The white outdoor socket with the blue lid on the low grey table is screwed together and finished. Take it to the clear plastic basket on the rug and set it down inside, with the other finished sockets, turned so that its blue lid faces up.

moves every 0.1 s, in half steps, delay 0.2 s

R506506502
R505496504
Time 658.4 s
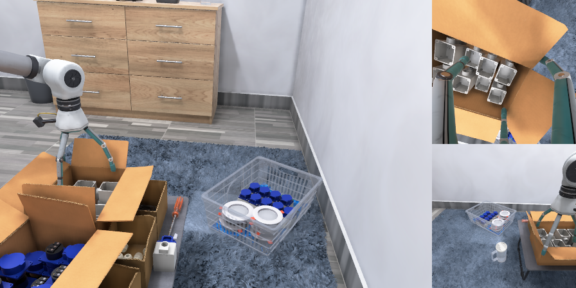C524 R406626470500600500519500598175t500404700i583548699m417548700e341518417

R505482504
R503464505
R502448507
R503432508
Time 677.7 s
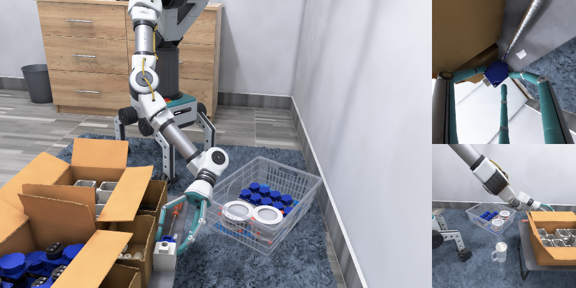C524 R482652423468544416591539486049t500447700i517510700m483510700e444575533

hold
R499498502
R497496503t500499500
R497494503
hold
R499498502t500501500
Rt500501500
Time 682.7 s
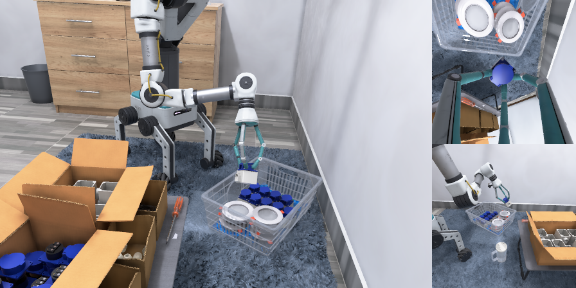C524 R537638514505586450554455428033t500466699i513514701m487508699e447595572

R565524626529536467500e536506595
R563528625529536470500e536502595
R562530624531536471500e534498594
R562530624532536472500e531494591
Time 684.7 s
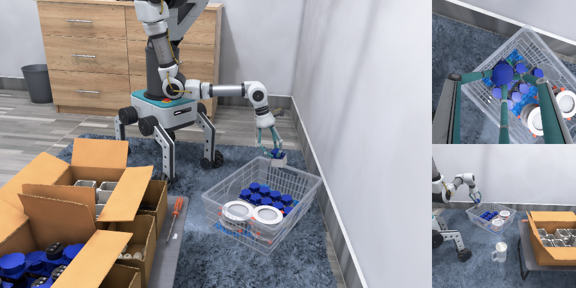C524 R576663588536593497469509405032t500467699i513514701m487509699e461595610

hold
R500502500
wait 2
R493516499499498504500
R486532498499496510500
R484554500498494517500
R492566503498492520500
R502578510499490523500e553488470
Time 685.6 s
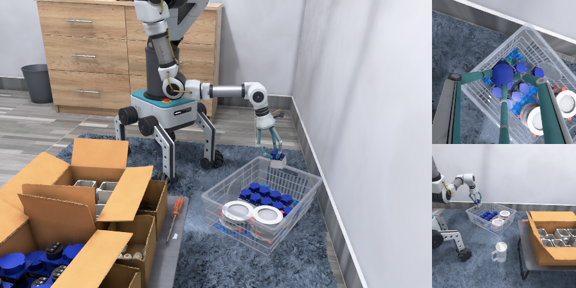C524 R575665588534594497470508405032t500467699i513514701m487509699e461595609

R511582512499488523500e563484452
R515584510498490520500e571478453
R516580509500492516500e572474467
R512574508501494511500e560476483
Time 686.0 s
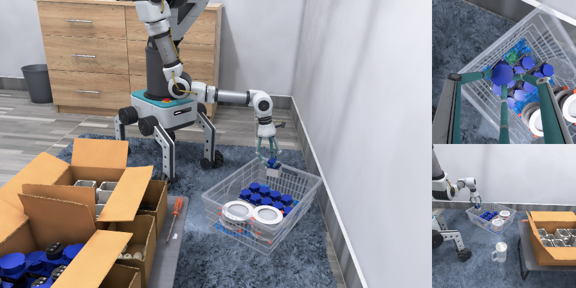C524 R574677589522598498474503403032t500467699i513514701m487509699e469594605

R506570505e548480491
R502566504
R500560500
R498554499
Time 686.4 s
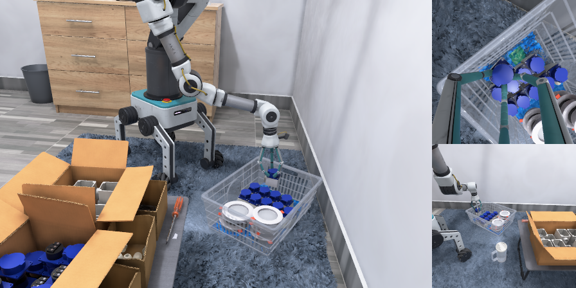C524 R575691590514599498478501402032t500467699i513514701m487509699e480590601

R500548497
R498544499
R498540499
R498532499
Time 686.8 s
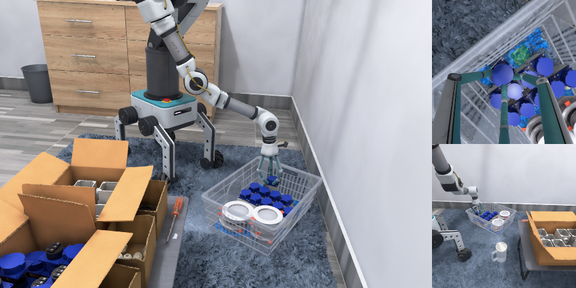C524 R575700590514599498478501402032t500467699i513514701m487509699e485587601

R498526499
R498520499
R498518499
hold
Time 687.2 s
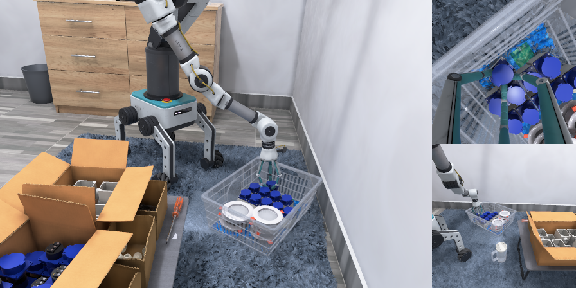C524 R575706590514599498478501402032t500467699i513514701m487509699e490584600

Rt500504500i496488498m498499501
Rt500507501i495482497m497499502
Rt500510500i493479496m495500503
Rt500515499i492479495m494501504
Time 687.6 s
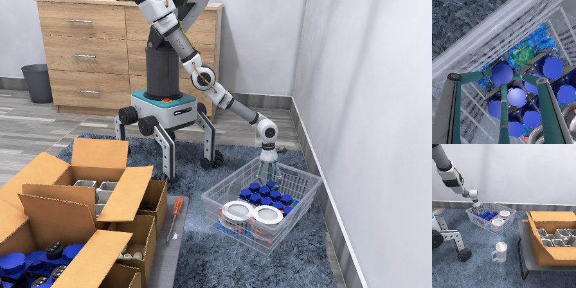C524 R575707590514599498478502402032t500466700i513513700m488507698e492583601

R494510500t500519497i491478494m493504504
Rt500499500i507493498m491504503
Rt500493500i512496498m489505502
Rt500487499i512496497m487505501
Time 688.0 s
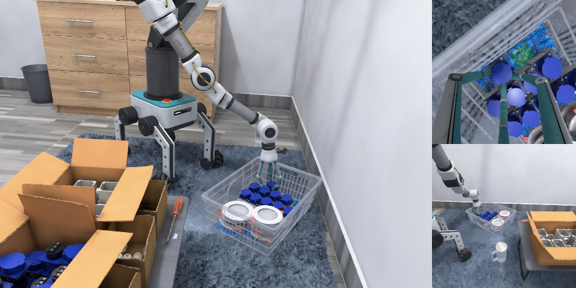C524 R575707590514599499478502402031t500464701i513511701m488506699e492583600

Rt500487499i512501499m486507502
Rt500493500i509509501m486508503
Rt500502500i502512502
Rt500509500i495506502m492506504
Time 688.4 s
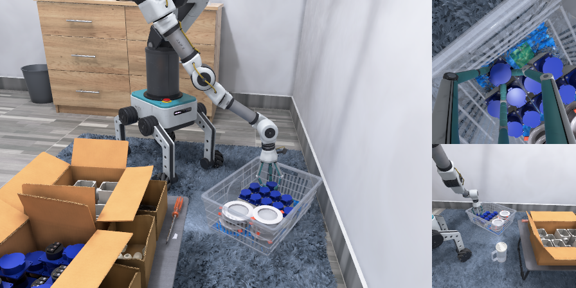C524 R575707590514599499478502402047t500452701i526509698m486506697e492583600

Rt500513500i492499501m496502504
Rt500512500m501499503
Rt500501500i496498500m502497503
Rt500495500m501496503
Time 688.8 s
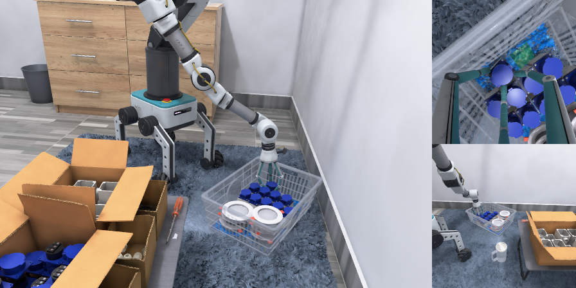C524 R575707590514599499478502402049t500457701i527519700m485509697e492583600

Rt500491500
Rt500490500m495498503
Rt500491499m491502502
Rt500501500m486505503
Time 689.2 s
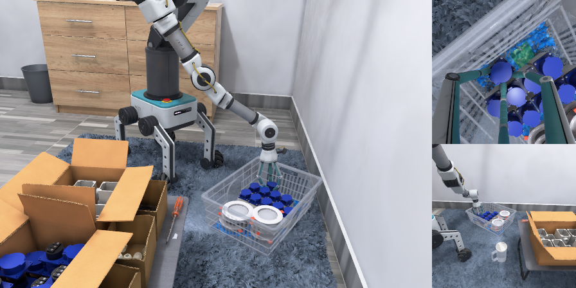C524 R575707590514599498478501402041t500457701i521516700m491504699e492583600

Rt500507500m486506502
R497496503t500513500m486508502
R496482502t500512500m486509503
R496462499t500502500m487510503e451530489
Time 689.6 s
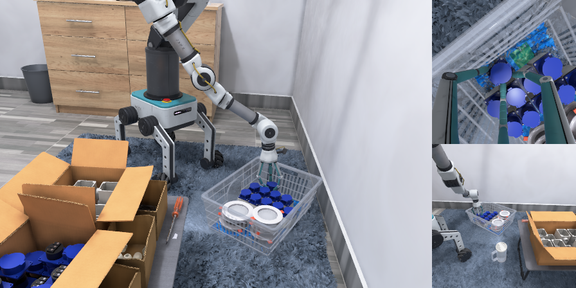C524 R575707590514599499478502402044t500453701i521516700m488504698e492583600

R500442500t500496500m498504502e445532481
R500426500t500491500i500498500m508496499e443530480
R499414502t500495500i500499500m511493498e448524486
R499400502t500499499i501498499m509494498e454520494
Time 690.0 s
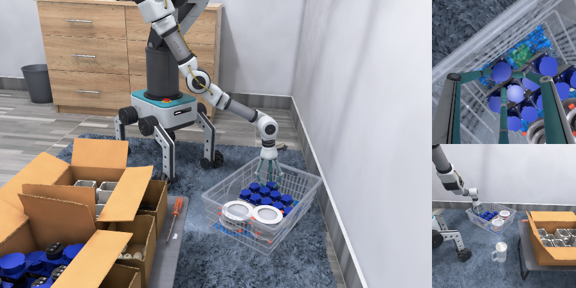C524 R575702590514599498478501402051t500460701i521516701m474515701e485587599

R498392499t500502499e463516497
R498392496t500502499m502499500e473510500
R497400497e483506501
R497412497i501500500m501500500e492502501
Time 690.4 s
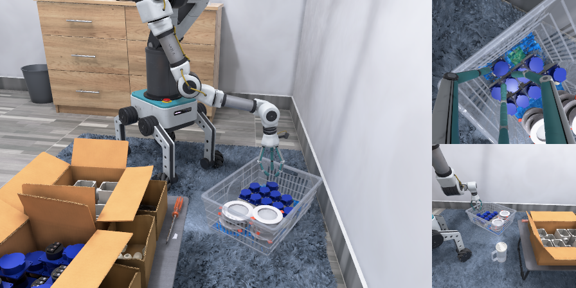C524 R575686590515599498478502402044t500456700i522514700m485508699e477591598

R497428497
R498454499
hold
hold
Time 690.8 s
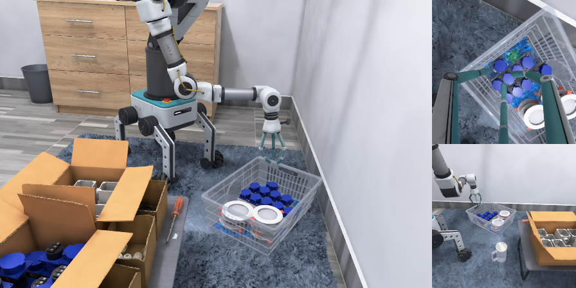C524 R575670589514599498478502402044t500457700i523514700m486507699e473592598

hold
hold
hold
hold
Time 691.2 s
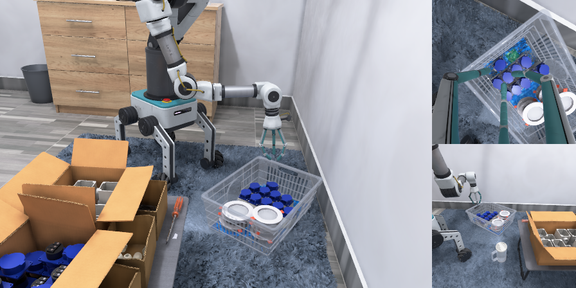C524 R574667589514599498478501402044t500457700i523514700m486507699e474592598

hold
hold
hold
hold
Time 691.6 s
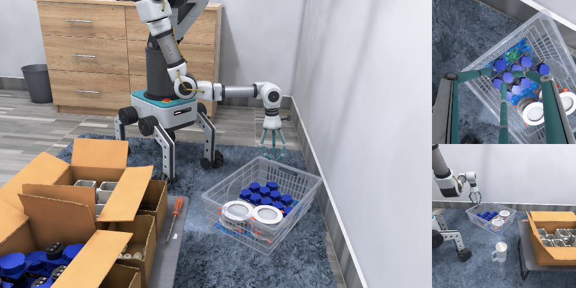C524 R575667589514599498478501402044t500457700i523514700m486507699e474592598

hold
hold
hold
hold
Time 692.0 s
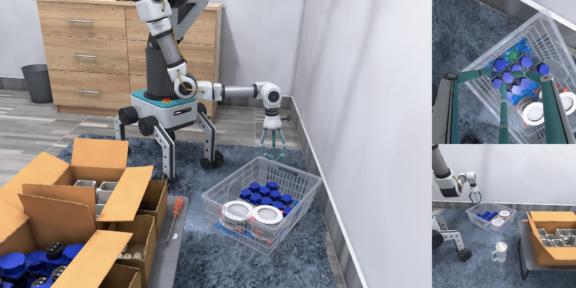C524 R575667589514599498478501402044t500457700i523514700m486507699e474592598

done
